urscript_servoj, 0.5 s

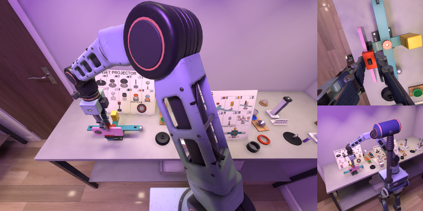R joints -33 31 22 93 -12 58 -31, 364 397 190, -1 1 -100, 100 0 -1, 25. Torso joints 407. Base. Head 0 46. Camera 1 135 695, 70 0 -72, 0 -100 0
servoj([-0.5833, 0.5369, 0.3824, 1.6281, -0.2087, 1.0207, -0.5466])
rq_move(209)
set_torso([0.407])
set_base([0.000, 0.000, 0.0000])
set_head([0.0004, 0.7987])

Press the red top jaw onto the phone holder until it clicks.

servoj([-0.5857, 0.5480, 0.3799, 1.6303, -0.2128, 1.0098, -0.5439])
rq_move(255)
